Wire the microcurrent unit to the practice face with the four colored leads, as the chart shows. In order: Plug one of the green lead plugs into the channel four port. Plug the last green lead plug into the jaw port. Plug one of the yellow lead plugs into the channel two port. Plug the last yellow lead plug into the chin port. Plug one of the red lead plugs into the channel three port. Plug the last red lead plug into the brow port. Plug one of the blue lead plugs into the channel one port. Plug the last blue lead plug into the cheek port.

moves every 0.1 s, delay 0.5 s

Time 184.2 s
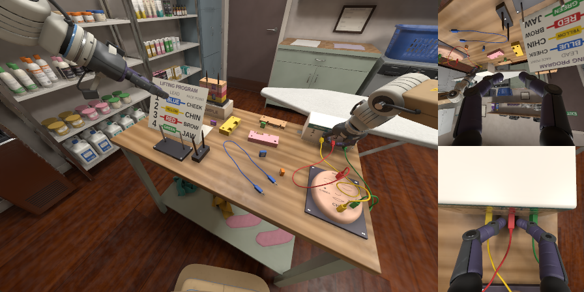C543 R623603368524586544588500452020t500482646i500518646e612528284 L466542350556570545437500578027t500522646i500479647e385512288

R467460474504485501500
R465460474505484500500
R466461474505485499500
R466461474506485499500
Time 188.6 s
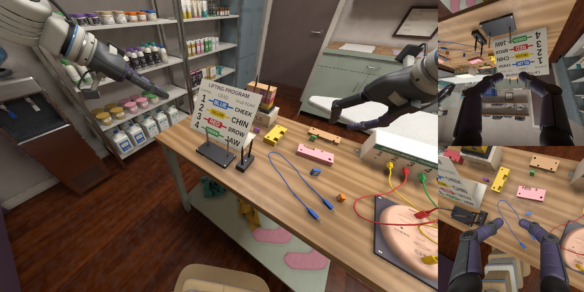C543 R579552327499587549591521464027t500478646i500522647e618491255 L466542351556570545437500578027t500522646i500479647e386512289

R498514488489527501500e478499515
R498514488489528500500e476499515
R498514488490528499500e477502516
R498513488491528497500e477503516
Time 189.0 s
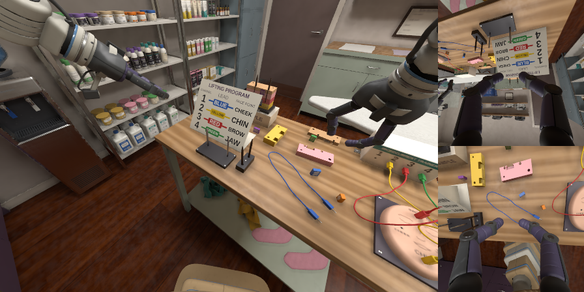C543 R578558322505595530569518430027t500478646i500522647e610488259 L466542351556570545437500578027t500522646i500479647e386512289

R499514488490529496500e476504517
R498514489491529495500e475505516
R498515488492529494500e476507516
R498515488493529493500e478510517
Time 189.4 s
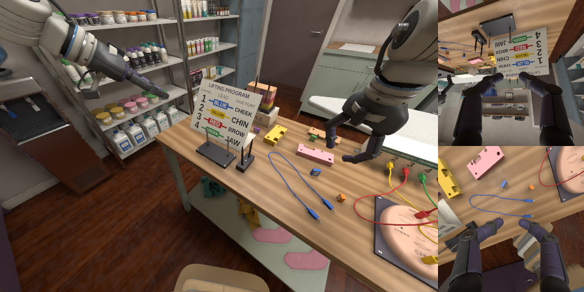C543 R577565317511599510535506406027t500478646i500521647e601486264 L466542351556570545437500578027t500522646i500479647e386512289

R499515487493530492500e477510516
R499515488493529490500
R499516488494529489500e478516518
R498519488494529488500e479519518
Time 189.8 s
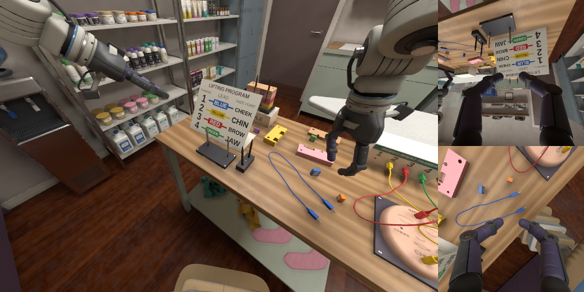C543 R576571312516598491494492401027t500478646i500522647e591488270 L466542351556569545437500578027t500522646i500479647e386512289

R499524488495527487500e479522519
R499536490495524486500e480532523
R499545492495520487500e483540525
R500541493496515490500
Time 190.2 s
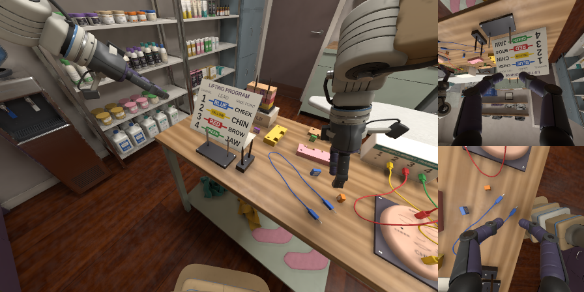C543 R576578306521593471447486417027t500478646i500521647e581493278 L466542351556569545437500578027t500522646i500479647e386512289

R500531495498511492500
R501515497
hold
hold
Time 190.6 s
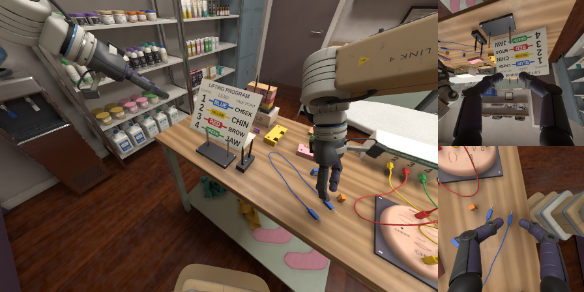C543 R575589302524587456420492441027t500478646i500521647e575501284 L466542350556569545437500578027t500522646i500479647e386512289

R500499498500500500500
hold
hold
hold
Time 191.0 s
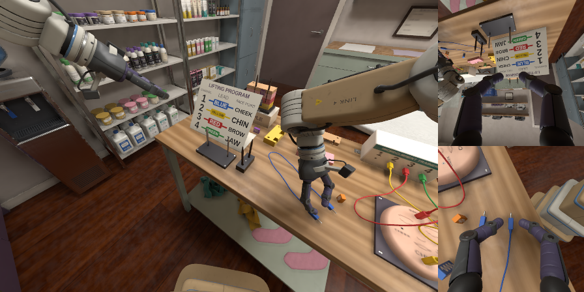C543 R575602300526582449411500455027t500478646i500521647e572513290 L466542350556569545437500578027t500522646i500479647e386512288

hold
hold
hold
hold
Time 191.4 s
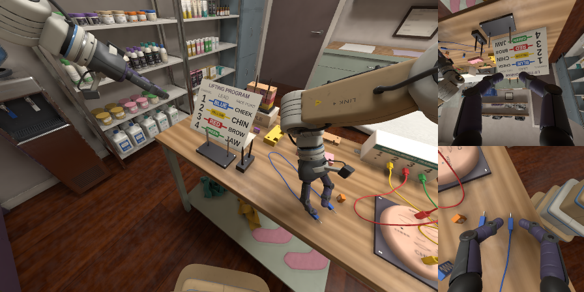C543 R574602300526582449411500455027t500478646i500521647e572513291 L466542350556569545437500578027t500522646i500479647e386512288

R502499498
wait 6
R500508499
R500516499501500500500
R501519498
R501516498
R501512498
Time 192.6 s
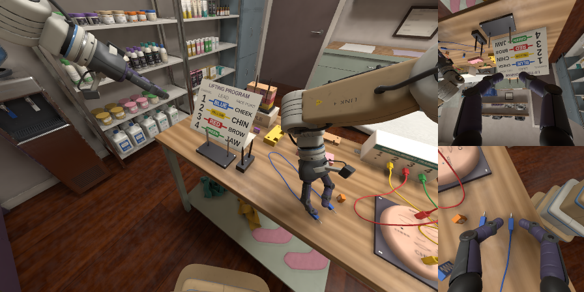C543 R575602300526582449411500455027t500478646i500521647e572513291 L466542350556569545437500578027t500522646i500479647e386512288

R500508499
hold
hold
R501500498
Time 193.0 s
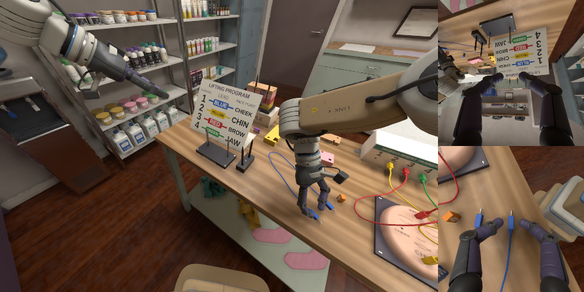C543 R575609300526582449411500455027t500478646i500521647e572517292 L466542350556569545437500578027t500522646i500479647e386512288

Rt500504500i500496500
hold
hold
Rt500504500i500495500
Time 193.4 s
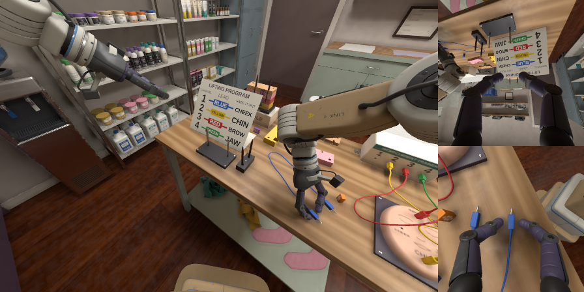C543 R575612301526582449411500455026t500478646i500521646e572520293 L466542350556569545437500578027t500522646i500479647e386512288

Rt500504500
Rt500504500i500496500
Rt500504500i500495500
Rt500504500
Rt500504500i500495500
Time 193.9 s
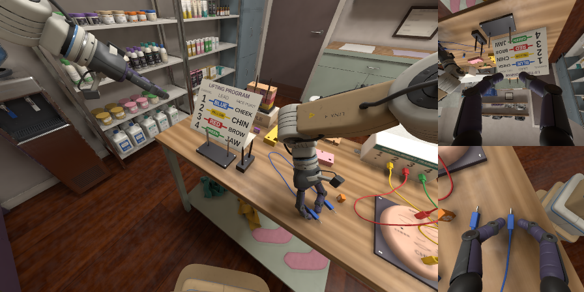C543 R574612301526582449411500455021t500482646i500519646e573520293 L466542350556569545437500578027t500522646i500479647e386512289

Rt500505500i500495500
Rt500501500i500498500
Rt500511495i500483492
Rt500521488i500469482
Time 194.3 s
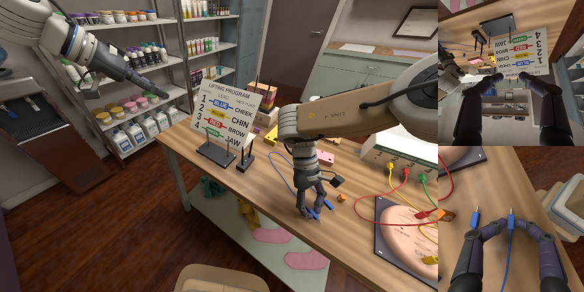C543 R575612301526582449411500455013t500486646i500515647e573520293 L466542350556569545437500578027t500522646i500479647e386512289

Rt500528483i500461473
Ri500462474
Ri500461474
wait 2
R501489499
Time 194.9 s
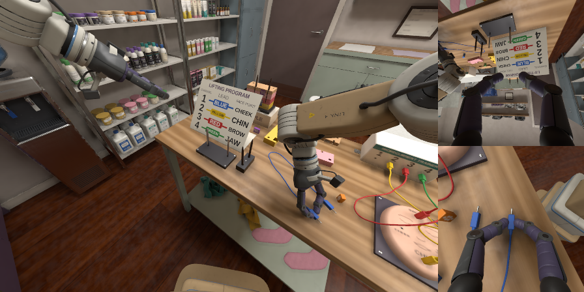C543 R575612301526582449411501455006t500489646i500512646e573520293 L466542350556569545437500578027t500522646i500479647e386512288

R501477500501498502500
R499465505504494506500t500521489i500468481
R498459510507489511500t500515493i500475488
R498458514509485514500t500511495i500481491
R498460516511483515500t500515493i500477488
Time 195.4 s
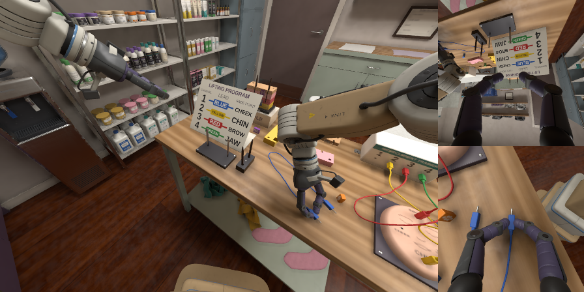C543 R575612301526582449411500455005t500490645i500512646e573520293 L466542350556569545437500578027t500522646i500479647e386512288

R497460517512482514500t500518491i500473485
R496461516512482513500t500521489i500469482
R497462516512482512500t500523487i500466479
R498462516513482511500t500525485i500463476
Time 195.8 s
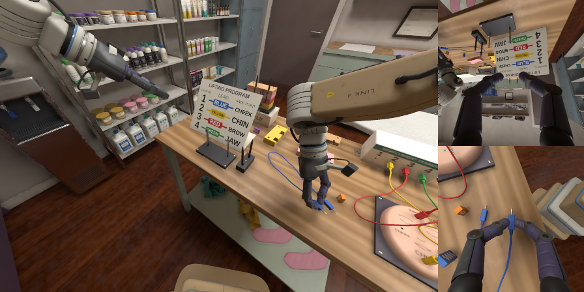C543 R574599303523587456415496447006t500490645i500512646e576508288 L466542350556569545437500578027t500522646i500479647e386512288

R498462516514480510500t500526484i500461474e518486480
R498462515514479509500t500524487i500464478e520491483
R499464513514478508500t500518491i500471484
R499465512514477506500t500512495i500479490e517492483
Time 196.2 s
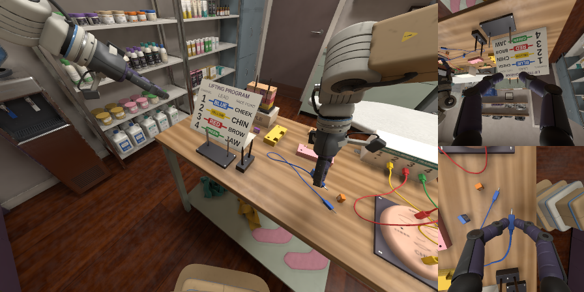C543 R572583312513596477433491426006t500489645i500512646e585494279 L466542350556569545437500578027t500522646i500479647e386512288

R499465511515475504500e517494484
R500467509515475503500t500516492i500475487
R501469508515475502500t500520490i500471484e517498485
R502469507515474500500t500522488i500468481e516499485
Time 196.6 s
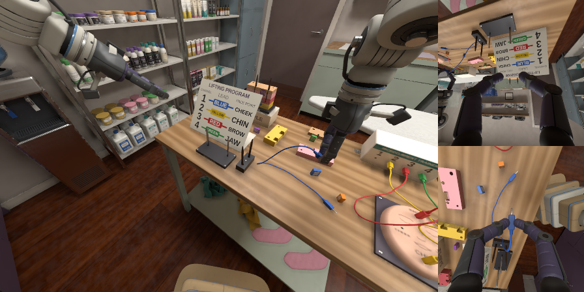C543 R570567319502600498458499409005t500490645i500512646e593487269 L466542350556569545437500578027t500522646i500479647e386512288

R502469506515474498500t500524486i500464477e515500486
R502470505516474497500t500527484i500461474e516501487
R502471504517475495500t500526484e516502486
R502471503518476494500e517504487
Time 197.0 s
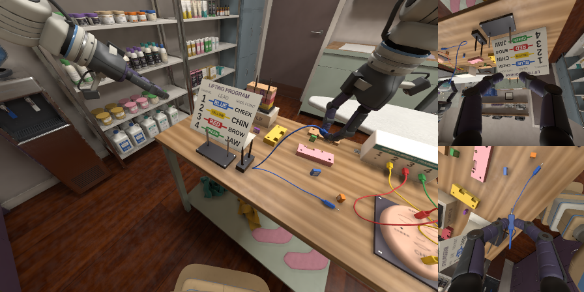C543 R570553325493598518491517402006t500489645i500512646e601484262 L466542351556569545437500578027t500522646i500479647e386512289

R502473501519479492500e516504487
R502474500520480491500e516505487
R502475499520484489500e515505488
R502476498520486488500t500523487i500464477e514506490
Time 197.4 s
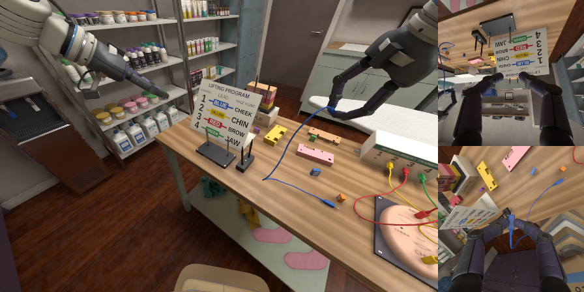C543 R570539329484591537533540415005t500490645i500512646e609484253 L466542351556569545437500578027t500522646i500479647e386512289

R501477496520489488500t500522488i500465479e513506491
R501479495520491488500t500518491i500471484
R501480495519493487500t500513494i500478489
R501480494519494486500t500511495i500481491e508505493
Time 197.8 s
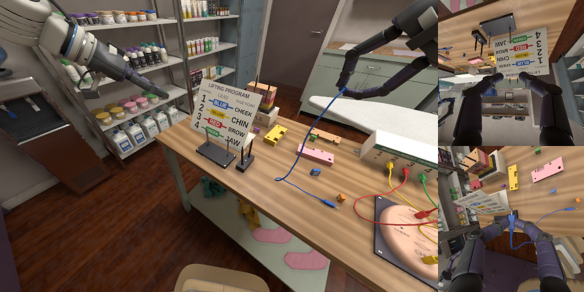C543 R570529331480582553558553438005t500490645i500512646e614485249 L466542351556569545437500578027t500522646i500479647e386512289

R501481494519496486500
R502481494519497486500
R501481493519497486500
R501479492519497486500
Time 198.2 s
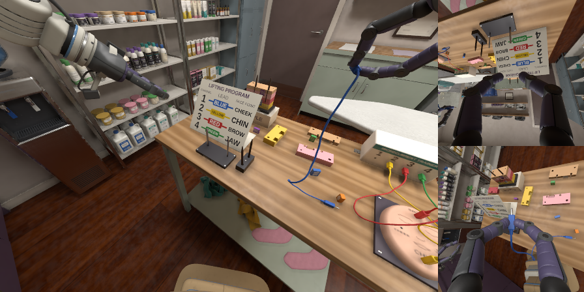C543 R571520330483568572576555466005t500490645i500512646e620487243 L466542351556570545437500578027t500522646i500479647e386512289

R502478492519498486500
R502477491518500486500
R503474490518501486500
R503471489518501486500
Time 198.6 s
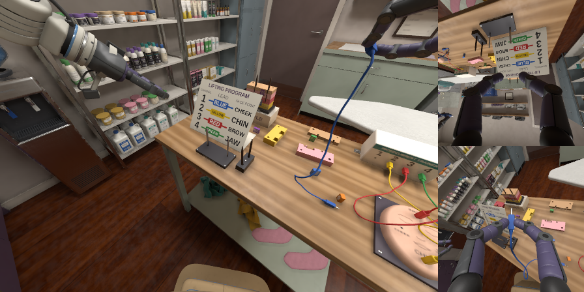C543 R572511329490549587588545486006t500489645i500512646e622488240 L466542351556570545437500578027t500522646i500479647e386512289

R503468487518502487500
R504465486518503487500e496494489
R504463487517503489500e497496491
R503464489515503492500e500498497
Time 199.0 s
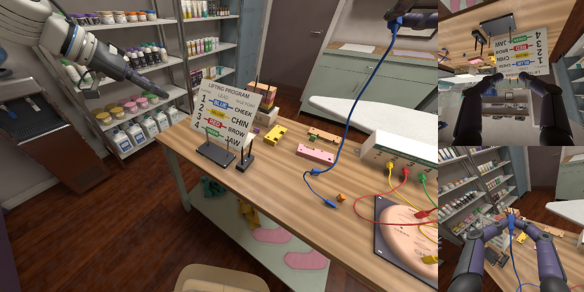C543 R572502326495525597596527498006t500489645i500512646e623488235 L466542351556570545437500578027t500522646i500479647e386512289

R502470493511502495500t500514494i500479490
R501478496507501497500t500512495i500481491
R501484498504500499500
R501485498503500500500
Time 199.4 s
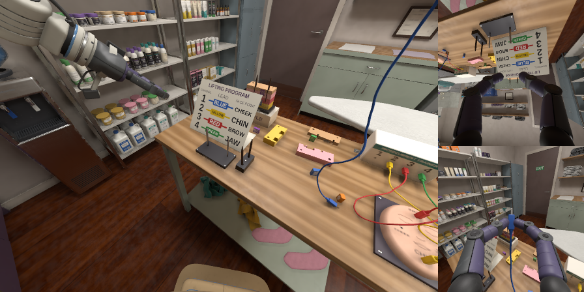C543 R574486321500496600600506500006t500489645i500512646e622486230 L466542351556570545437500578027t500522646i500479647e386512289

R500485499503500500500t500513494
R500485499
R500480499
R500474498501500501500
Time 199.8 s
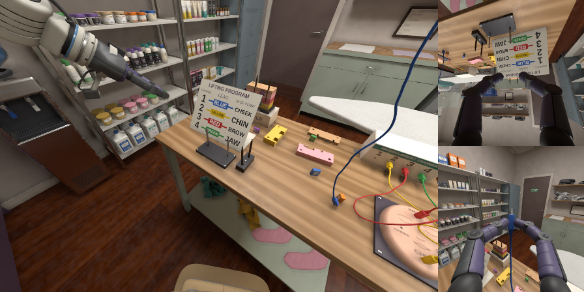C543 R575476319502483599600499498006t500489646i500512646e622486230 L466542351556570545437500578027t500522646i500479647e386512289

R500467498
R500462498
R499457499e492494508
R497455499t500514494i500479490e489492510
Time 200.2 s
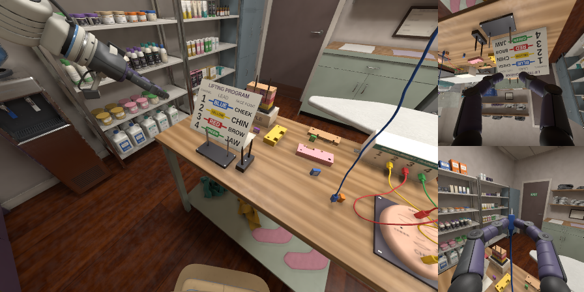C543 R575470319502480598600499498006t500489646i500512646e622486230 L466542351556570545437500578027t500522646i500479647e386512289

R495457500500499500500
R493459500500498500500t500517492i500475487
R490463501501497500500t500520490i500471484e482491511
R488470503500497500500t500522488i500468481e482492512
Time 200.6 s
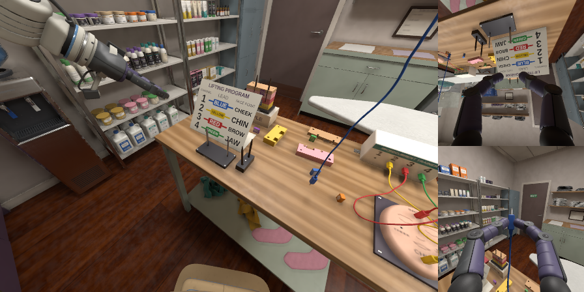C543 R575457319502480598600500498006t500489646i500512646e620484230 L466542351556569545437500578027t500522646i500479647e386512289

R485482505500497500500t500525486i500464478
R483492504500496500500t500523487i500466479
R481497505500495500500t500520489i500469482 L503501496500501501500
R478499507499494500500t500515493i500477489e491499514 L506505493499501502500
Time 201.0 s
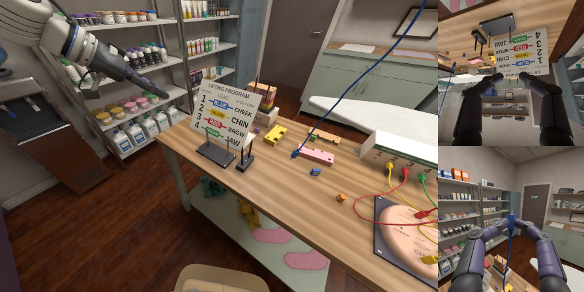C543 R573439320500481598600500500006t500489646i500512646e614480233 L466542351556570545437500578027t500522646i500479647e386512289

R475499508499494500500t500512495i500481491e490499518 L509509490498501503500
R473499509499493500500 L512512488498502504500
R470499509500493500500 L515515485498503505500
R469499510500492500500 L517517483497504506500
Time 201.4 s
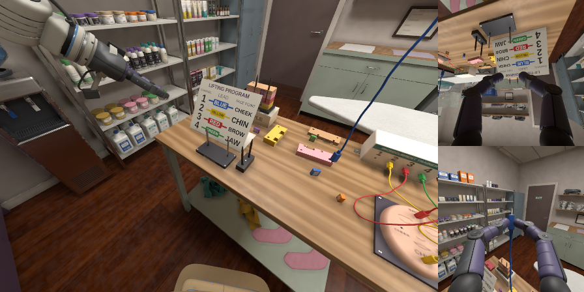C543 R567431322495482598600499505005t500490645i500512646e607477236 L466542351556570545437500578027t500522646i500479647e386512289

R467499511500491500500 L518518482496504506500
R467499511501491500500t500514493i500479490 L518519483496504506500
R468499510502492500500t500513494i500481491 L519520482496504506500
R470499509502493500500 L519519482497504506500
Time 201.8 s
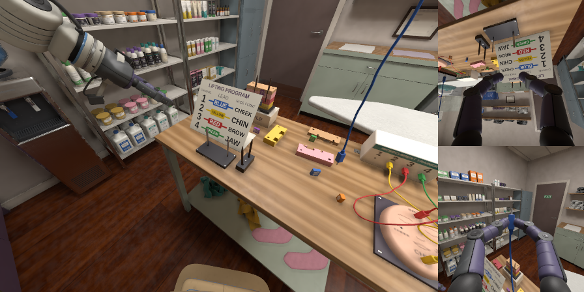C543 R556431326487484598599500514006t500489646i500512646e603476242 L469546347554573543439499579027t500522646i500479647e388511290

R473499508501493501500 L518518481497504505500
R475498508501493501500 L518519482496504505500
R478499507502494500500 L519519483496504506500
R480499506502495500500 L519519483496504506500
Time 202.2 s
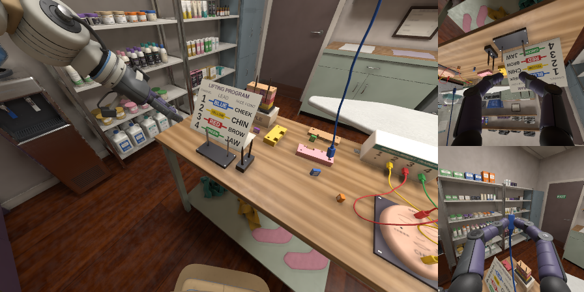C543 R542431331475484596597499525006t500489646i500512646e597476247 L476555341550579536443498582027t500522646i500479647e393510295

R484499505502496501500 L520519484496504505500
R485499504502496501500 L521519486496504505500e527499511
R489499503 L522518492497504504500e529501511
R491499502501497500500 L523518496497503504500e530503511
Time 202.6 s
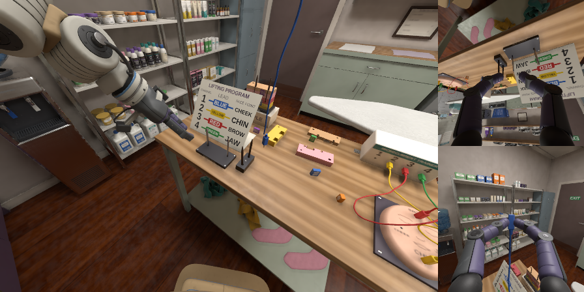C543 R529431335466483592594500534006t500489646i500512646e592476252 L483563333545584530448498585027t500522646i500479647e401509299

R494499500 L522515501498502503500
R496498500 L519511505499502502500
L512505503
R498499498 L504501500
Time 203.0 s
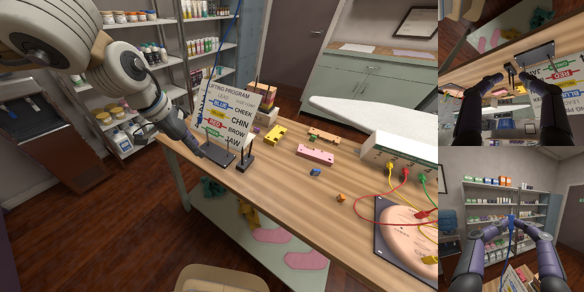C543 R522431338460480590592499540006t500489646i500512646e589477256 L492572327539589522453499588027t500522646i500479647e411508304

hold
R500499498
hold
hold
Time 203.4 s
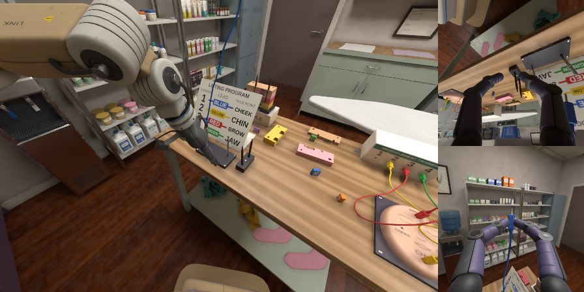C543 R518431339458480589590499543006t500489646i500512646e587477257 L501579328535592517457500590027t500522646i500479647e424509308

L500499500
hold
hold
L500499499
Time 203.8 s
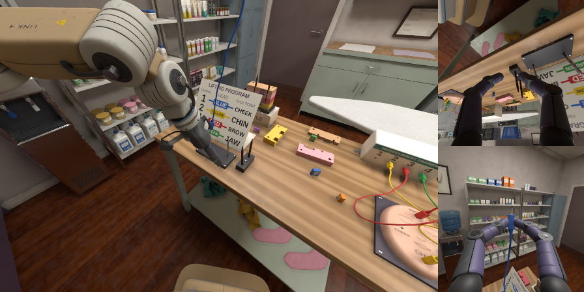C543 R518431339458480589590499543006t500489646i500512646e587477257 L501580328535592518457499590027t500522646i500479647e424509308

hold
hold
L503501500
L506503502
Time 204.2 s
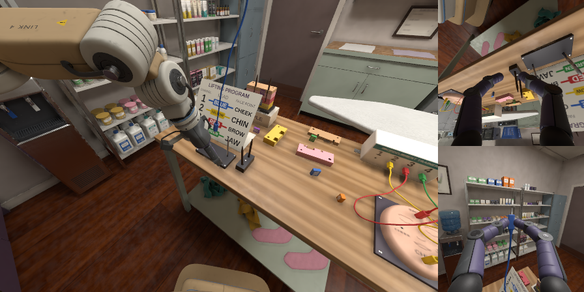C543 R518431339458480589590499543006t500489646i500512646e587477257 L501580328536592518457499590027t500522646i500479647e424509308

L505502501499500501500
L502500500
L500499499500500500500
hold
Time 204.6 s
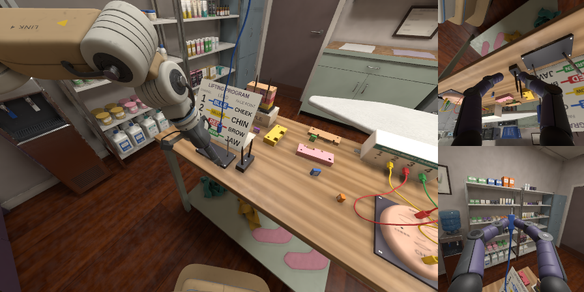C543 R518431339458480589590499543006t500489646i500512646e587477257 L501580328536592518457499590027t500522646i500479647e424509309

hold
hold
hold
hold
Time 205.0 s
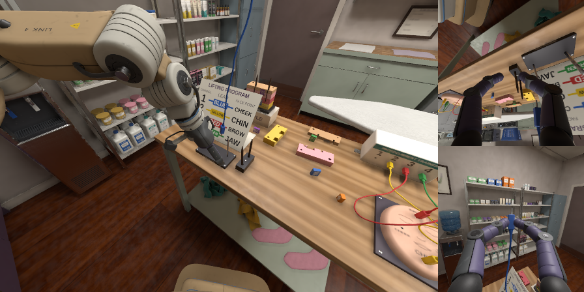C543 R518431339458480589591499543006t500489646i500512646e587477257 L503581329535592517457500590027t500522646i500479647e426510309

hold
hold
hold
hold
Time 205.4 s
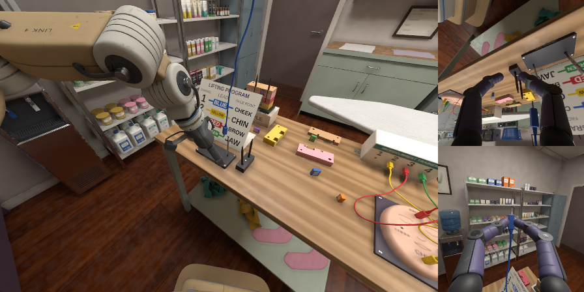C543 R518431339458480589590499543006t500489646i500512646e587477257 L503581329535592517457500590027t500522646i500479647e426510309

hold
hold
hold
hold
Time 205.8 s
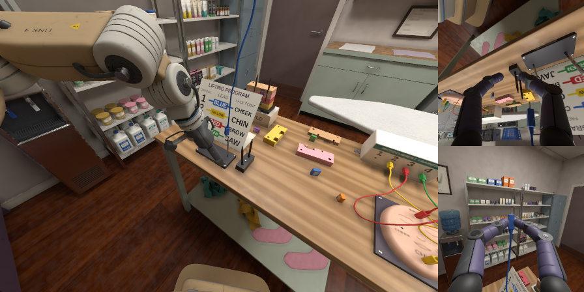C543 R518431339458480589590499543006t500489646i500512646e587477257 L503581329535592517457500590027t500522646i500479647e426510309

hold
hold
hold
hold
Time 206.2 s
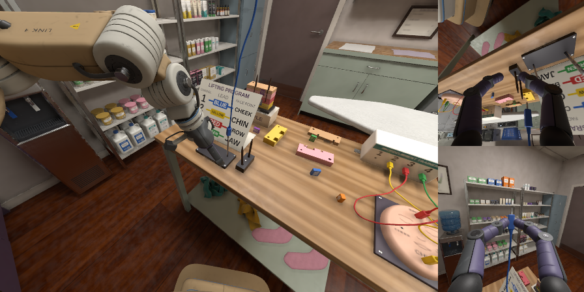C543 R518431339458480589590499543006t500489646i500512646e587477257 L503581329535592517457500590027t500522646i500479647e426510309

hold
hold
hold
hold
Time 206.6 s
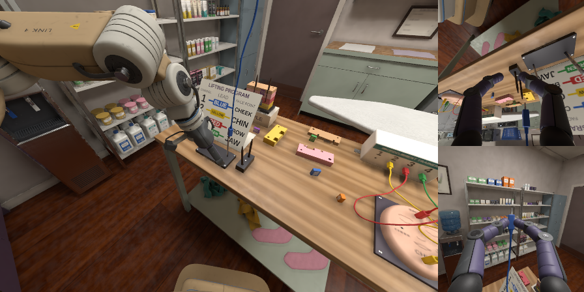C543 R518431339458480589590499543006t500489646i500512646e587477257 L503581329535592517457500590027t500522646i500479647e426510309

hold
hold
hold
hold
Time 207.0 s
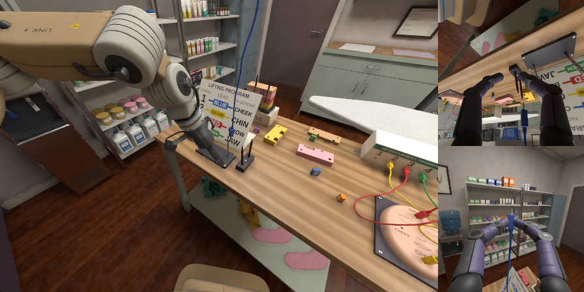C543 R518431339458480589590499543006t500489646i500512646e587477257 L503581329535592517457500590027t500522646i500479647e426510309

hold
hold
hold
hold
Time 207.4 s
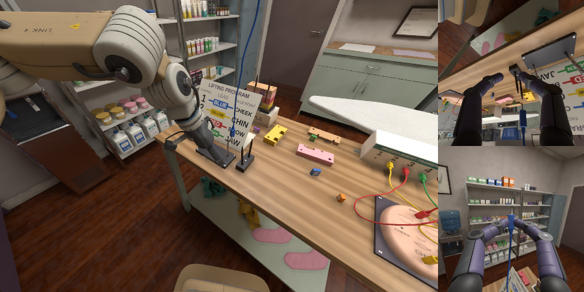C543 R518431339458480589590499543006t500489646i500512646e587477257 L503581329535592517457500590027t500522646i500479647e426510309

hold
hold
hold
hold
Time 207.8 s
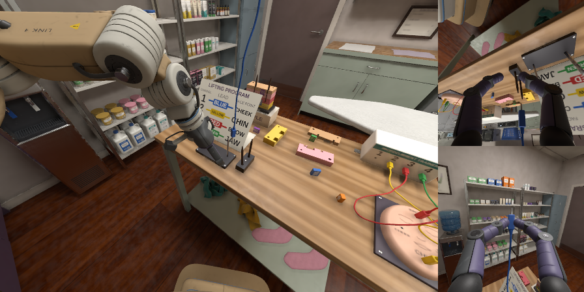C543 R518431339458480589590499543006t500489646i500512646e587477257 L503581329535592517457500590027t500522646i500479647e426510309

hold
hold
hold
L505491503501502500500
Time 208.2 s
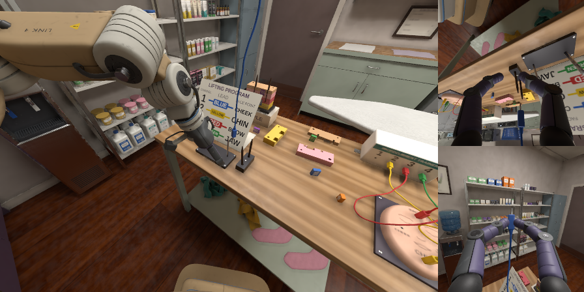C543 R518431339458480589590499543006t500489646i500512646e587477257 L503581329535592517457500590027t500522646i500479647e426510309

L509484507501505500500
L513477510502507501500
L516475512503508501500
L519475513503507500500
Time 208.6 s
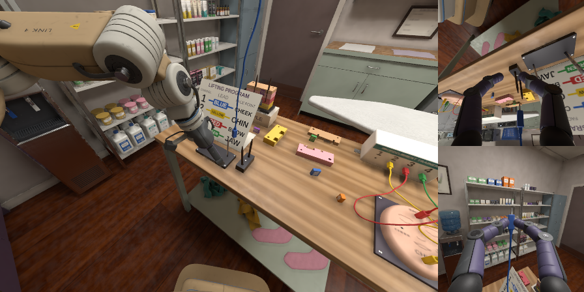C543 R518431339458480589590499543006t500489646i500512646e587477257 L503581329535592517457500590027t500522646i500479647e426510309

L521477513502506500500
L521485510
L520491506501501500500
L512496502
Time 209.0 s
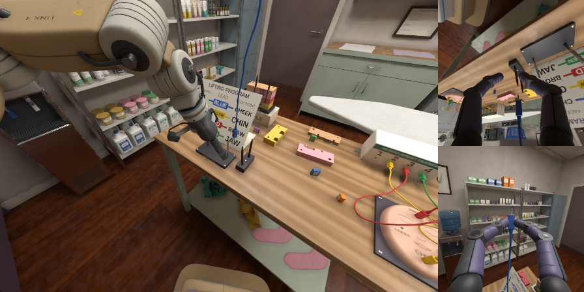C543 R518431339458480589591499543006t500489646i500512646e587477257 L506576332535592516462498593027t500522646i500479647e429507308

hold
hold
hold
hold
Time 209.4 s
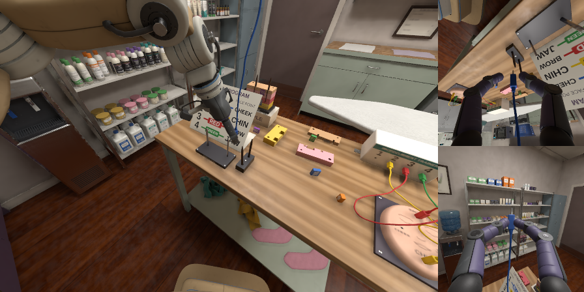C543 R518431339458480589591499543006t500489646i500512646e587477257 L515567337536592515470496595027t500522646i500479647e439503306

hold
hold
hold
hold
